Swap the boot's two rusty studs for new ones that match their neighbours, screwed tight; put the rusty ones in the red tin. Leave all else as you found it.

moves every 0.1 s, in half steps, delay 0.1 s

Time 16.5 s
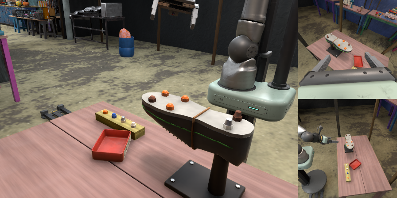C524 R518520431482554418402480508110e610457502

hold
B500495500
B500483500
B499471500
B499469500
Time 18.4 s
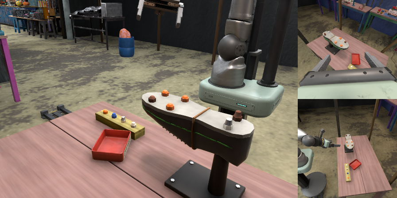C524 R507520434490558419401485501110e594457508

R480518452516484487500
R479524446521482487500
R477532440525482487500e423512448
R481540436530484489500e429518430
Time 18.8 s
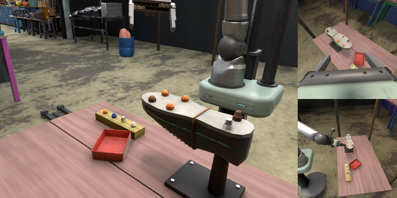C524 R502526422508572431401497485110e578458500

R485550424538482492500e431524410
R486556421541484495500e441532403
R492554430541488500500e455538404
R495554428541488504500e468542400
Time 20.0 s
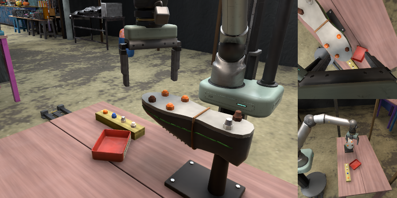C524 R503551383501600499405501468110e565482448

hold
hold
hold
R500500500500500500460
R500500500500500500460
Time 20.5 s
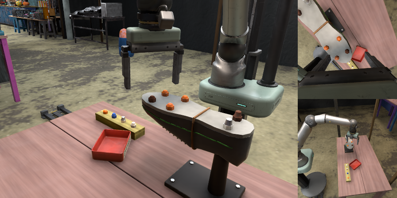C524 R503552383500600500405500468098e565482447

R500500500500500500460
R500500500500500500460
R500500500500500500469
hold
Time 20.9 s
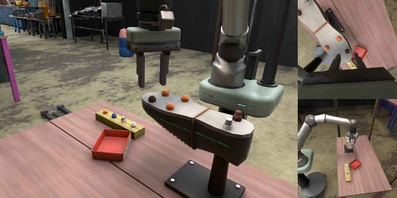C524 R503552383500600500405500468027e566482447

R500502500
R502516499
R502530499
R500536500e505506491
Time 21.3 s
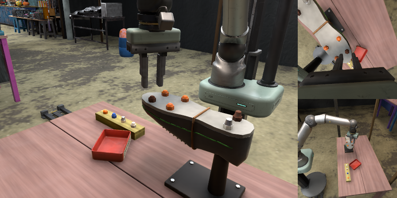C524 R503554383500600500405500468027e566482447

R500534500498502501500e505506491
R500528500e502504495
R500518500500500500500
R500508500
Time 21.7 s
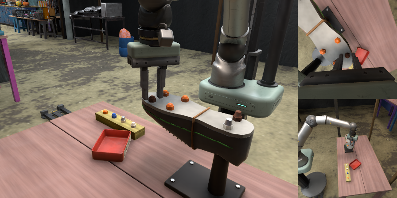C524 R503561383500600500405500468027e566484445

hold
hold
R500500500500500500473
hold
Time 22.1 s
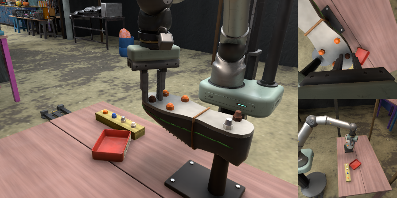C524 R503561383500600500405500468024e566484445

hold
hold
R500500500500492500500
R500500500500454500500
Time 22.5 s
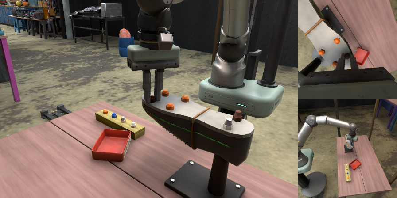C524 R503561383500600500408500462015e566484445

R500500500500414500500
R500500500500396500500
R500500500500392500500
R500500500500392500500
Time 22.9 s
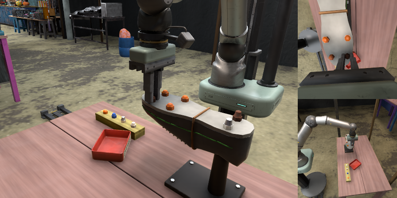C524 R503561383500600500452500412015e562482449

R500500500500392500500
R500500500500392500500
R500500500500392500500
R500500500500392500500
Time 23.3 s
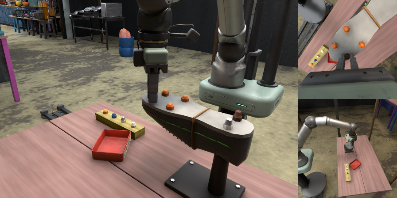C524 R503561383500600500532500405015e558482452

R500500500500392500500
R500500500500392500500
R500500500500394500500
R499500498500392500500
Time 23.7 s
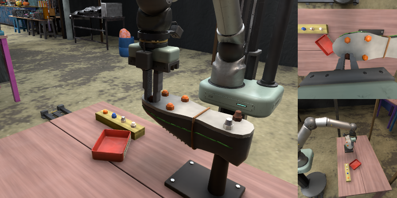C524 R503561383500600500595500468015e554481455

R499500498500392500500
R499500498498392501500
R500500500498392501500
R500500500498392501500
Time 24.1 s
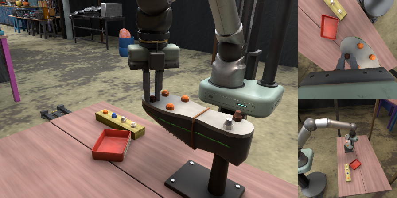C524 R503561383500600500592500539015e550482458

R500500500500392500500
R500500500500394500500
R500500500500394500500
R500500500500392500500
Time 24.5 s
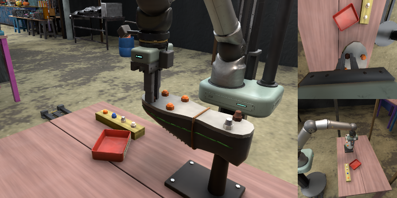C524 R503561383500600500525500597015e545483461

R500500500500392500500
R500500500498392501500
R500500500500392500500
R500500500500392500500
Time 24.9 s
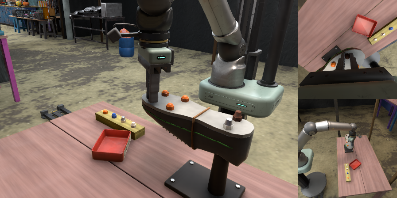C524 R503561383500600500446500584015e541484463

R500500500499400498500
R500500500499438498500
R500500500500480500500
hold
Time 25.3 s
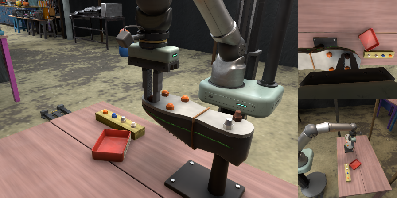C524 R503561383500600500418500558015e538486465

R500500500500500500500
R500500500500500500512
hold
hold
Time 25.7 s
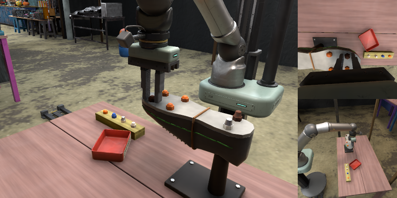C524 R503561383500600500418500558027e538486465

hold
R500500500500508500500
R500500500500546500500
R500500500500588500500
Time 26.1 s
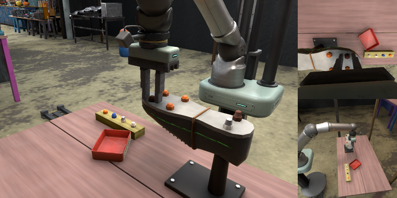C524 R503561383500600500435500576027e539485464

R502500499499606498500
R500500500500610500500
R500500500500610500500
R502500499500610500500
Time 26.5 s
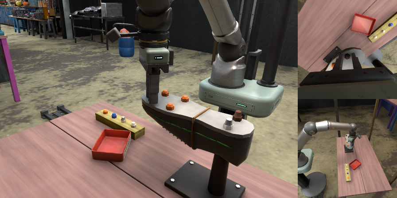C524 R503561383500600499502501600027e544483462

R500500500500608500500
R500500500500608500500
R500500500500610500500
R500500500500610500500
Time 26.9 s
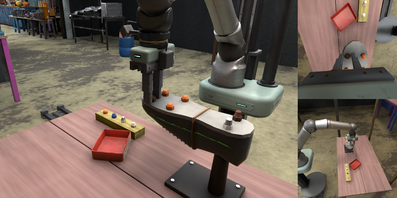C524 R503561383500600499582501557027e548482459

R500500500500610500500
R500500500499610498500
R500500500499608498500
R498500501502608499500
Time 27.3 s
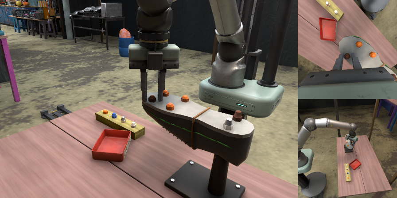C524 R503561383500600499599500488027e552481456

R500500500502610499500
R500500500500610500500
R500500500500610500500
R500500500500610500500
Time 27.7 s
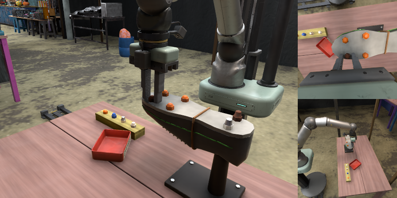C524 R503561383500600500557500418027e557482453

R500502500500610500500
R500500500500608500500
R500500500500608500500
R500500500500610500500
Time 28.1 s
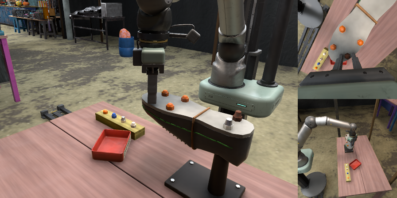C524 R503561383500600500467500405027e561482450

R500500500499610498500
R499500498499610498500
R500500500500610500500
R502500499500608500500
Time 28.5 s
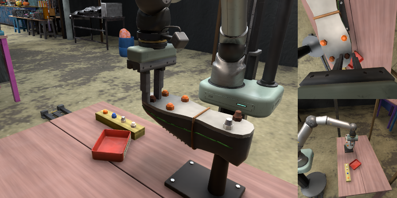C524 R503561383500600499408500461027e565483446

R500500500500610500500
R500500500500610500500
R500500500500608500500
R500500500500602500500
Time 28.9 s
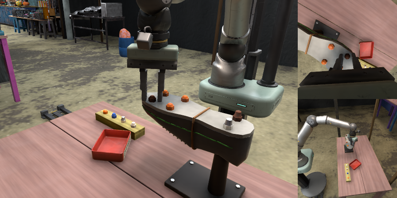C524 R503561383500600499405500533027e569485443

R500500500502564499500
hold
R500500500500502500500
hold
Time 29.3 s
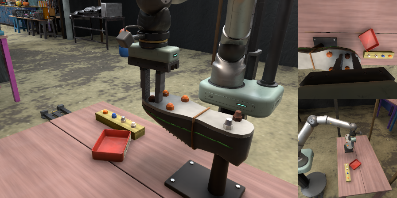C524 R503561383500600500418500558027e570486441

R500500500500500500473
hold
hold
hold
R500500500500492500500
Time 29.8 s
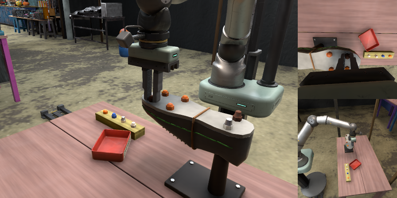C524 R503561383500600500419500558015e570486441

R500500500500454500500
R500500500500412500500
R500500500498394501500
R500500500498390501500
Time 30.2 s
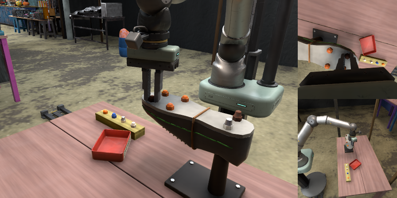C524 R503561383500600500401500517015e567484444

R500500500500390500500
R500500500500390500500
R500500500498390501500
R500500500498390501500
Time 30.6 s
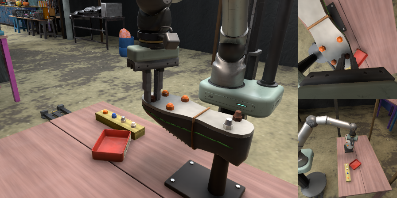C524 R503561383500600500422500438015e563483448

R500500500500390500500
R500500500500390500500
R500500500500392500500
R500500500498392501500
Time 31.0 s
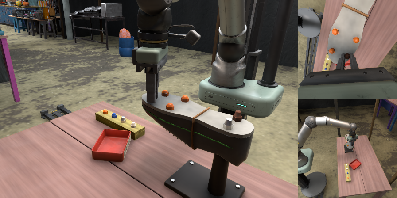C524 R503561383500600500504500400015e559482451

R500500500498390501500
R500500500500390500500
R500500500500390500500
R500500500500390500500
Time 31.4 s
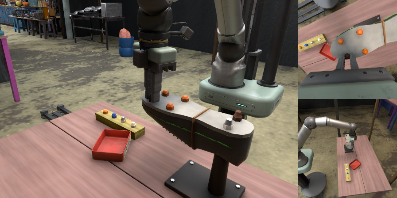C524 R503561383500600500570500429015e555481454

R500500500500390500500
R500498500500390500500
R500500500500390500500
R500500500500392500500
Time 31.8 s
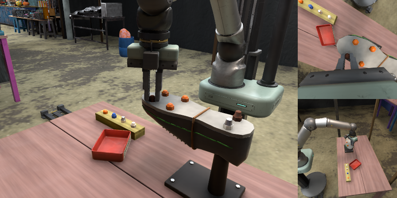C524 R503561383500600500600500505015e551482457

R500500500499392498500
R500500500500390500500
R500500500500390500500
R500500500500390500500
